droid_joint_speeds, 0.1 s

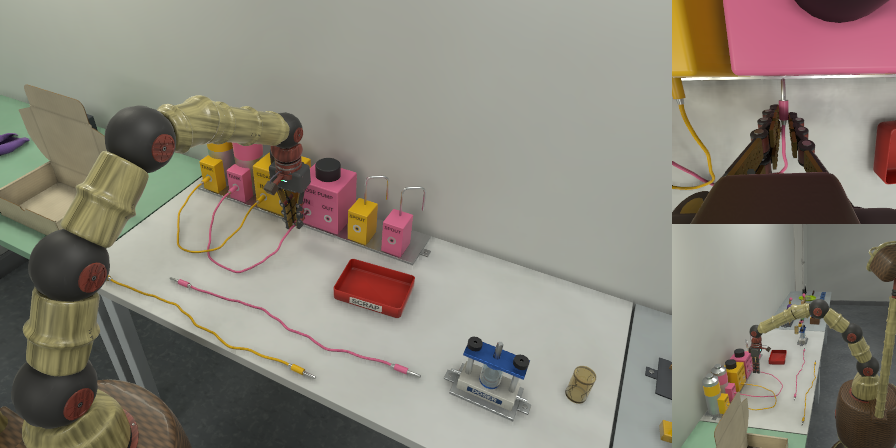R joints 3 27 17 75 0 57 -5, 721 -33 69, 7 0 -100, 3 -100 0, 12. Torso joints 46. Base. Camera -202 -669 954, 68 38 -63, 48 -88 0

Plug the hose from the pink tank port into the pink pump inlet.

[0.00, 0.13, -0.05, -0.16, 0.00, 0.09, 0.00, 1.00, 0.000, 0.000, 0.000, 0.00]
